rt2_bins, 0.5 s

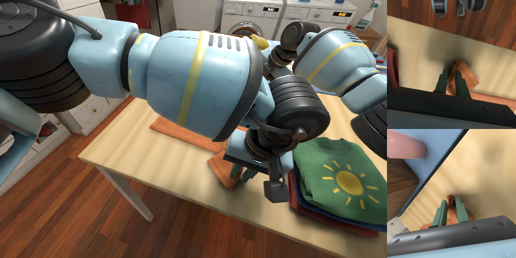R 773 -228 831, 30 26 -92, -68 -62 -40, 20. L 400 -106 824, 3 10 -99, 31 95 10, 18. Base. Camera 232 1 1172, 67 1 -75, 2 -100 0

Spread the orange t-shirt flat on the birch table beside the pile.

0 129 127 130 128 128 128 208 124 120 128 128 128 128 213 128 128 128
